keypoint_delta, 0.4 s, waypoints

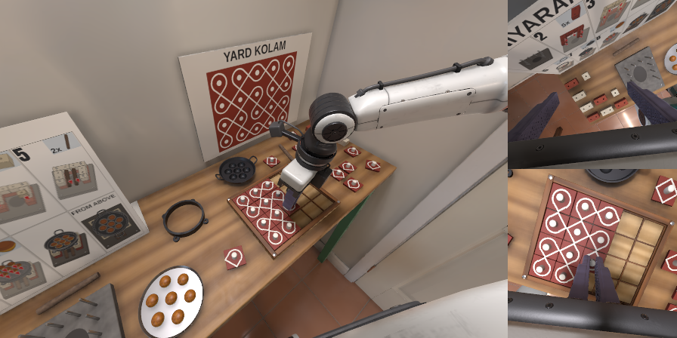R 94 414 293, -10 99 9, 67 0 74, 10. L -470 213 -2, 0 100 0, 96 0 28, 128. Base. Head -16 45. Camera 451, 0 71 71, 100 0 0

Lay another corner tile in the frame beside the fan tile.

R501505500479500479521499523 L500500500 B500500500
